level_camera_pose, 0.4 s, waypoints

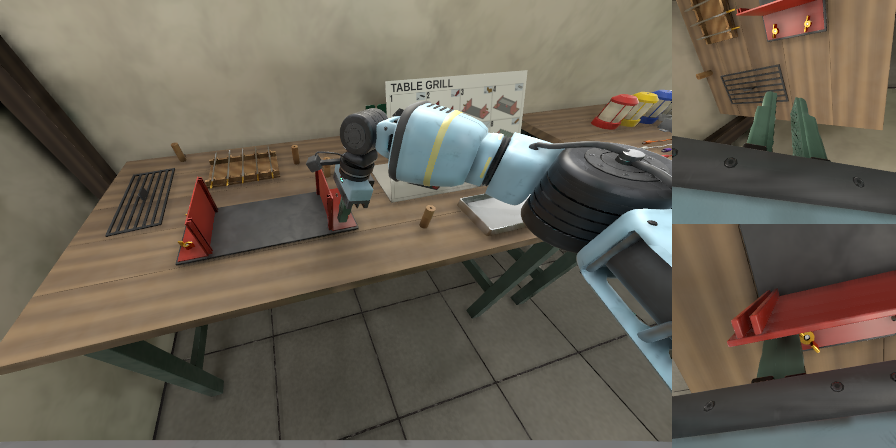R 17 385 389, -17 98 -5, -26 0 96, 0. L -389 109 222, -1 89 46, -17 45 -87, 16. Base. Head 0 47. Camera 425, 0 73 69, 100 0 0
R504596347483598495474500596000 L403527305499589546483545413016 B500500500 E500500

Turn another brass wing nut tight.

R501596356483598495474500596000 E499499
